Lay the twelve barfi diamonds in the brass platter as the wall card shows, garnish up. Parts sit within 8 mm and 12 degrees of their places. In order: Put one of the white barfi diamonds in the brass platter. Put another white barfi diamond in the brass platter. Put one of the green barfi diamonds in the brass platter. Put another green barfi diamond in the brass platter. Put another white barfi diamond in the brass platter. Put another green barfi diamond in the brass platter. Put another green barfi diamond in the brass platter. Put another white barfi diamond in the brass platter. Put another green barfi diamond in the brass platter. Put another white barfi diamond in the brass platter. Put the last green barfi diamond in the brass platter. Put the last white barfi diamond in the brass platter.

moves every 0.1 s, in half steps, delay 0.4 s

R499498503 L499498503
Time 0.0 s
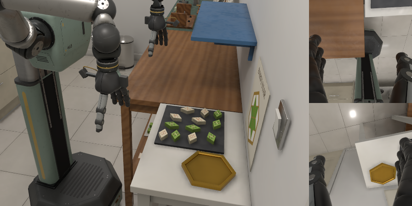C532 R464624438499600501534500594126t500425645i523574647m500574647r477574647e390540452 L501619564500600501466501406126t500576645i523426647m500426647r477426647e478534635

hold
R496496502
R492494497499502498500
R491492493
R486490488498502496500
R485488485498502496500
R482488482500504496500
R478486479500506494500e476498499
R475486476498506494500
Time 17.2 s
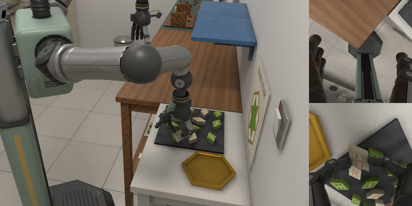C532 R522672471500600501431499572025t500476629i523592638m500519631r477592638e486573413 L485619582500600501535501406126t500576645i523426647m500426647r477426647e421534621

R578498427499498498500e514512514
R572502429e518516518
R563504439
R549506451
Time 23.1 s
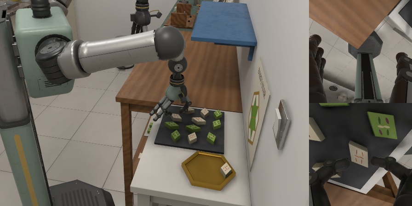C532 R521678517500600500405500468033t500474629i523603629m500524631r477602629e504574453 L485619582500600501535501406126t500576645i523426647m500426647r477426647e421534621

hold
Rt500502500m500498500
Rt500506500m500494500
hold
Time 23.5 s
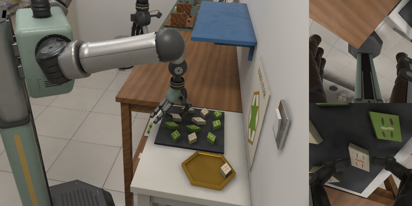C532 R521681517500600499405500468033t500474629i523603629m500524631r477602629e504576453 L485619582500600501535501406126t500576645i523426647m500426647r477426647e421534621

Rm500494500
Rt500500499m500497498
Rt500501498i500497503m500495497r500497502
R498498501i500495505r500495504
R498490501t500503498i500494505r500495504
R499478498i500495504m500496499r500494505
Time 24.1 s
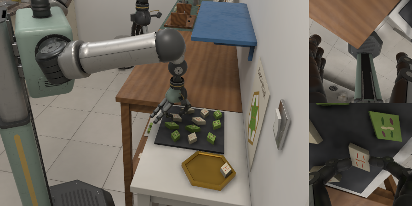C532 R521681517500600500405500468026t500477630i523603629m500521632r477602629e504576453 L485619582500600501535501406126t500576645i523426647m500426647r477426647e421534621

R505466485500502500500t500503499r500494505
R512462467
R529468438500502500500e486484450
R539480412500502500500i500502499r500500499e482490436
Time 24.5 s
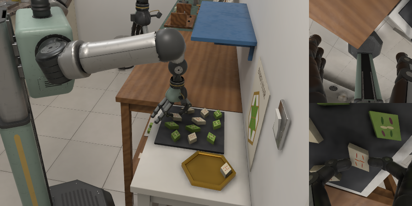C532 R522680517500600500405500468025t500476629i523596635m500519631r477597633e504576453 L485619582500600501535501406126t500576645i523426647m500426647r477426647e421534621

R547486400500502500500e479494435
R548490398500502500500r500499500
R547494400500504500500r500496503
R547496400
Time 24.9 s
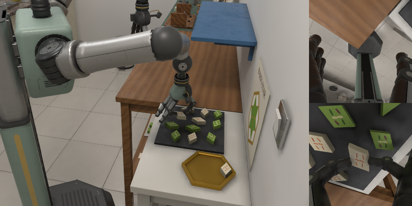C532 R526673508500600500405500470025t500476629i523593637m500519631r477592638e502572446 L484619582500600501535501406126t500576645i523426647m500426647r477426647e421534621

R547496400498502501500i500499501r500497502
R547498400
R549500399499502498500e486506471
R544502404499504498500i500500499e489504479
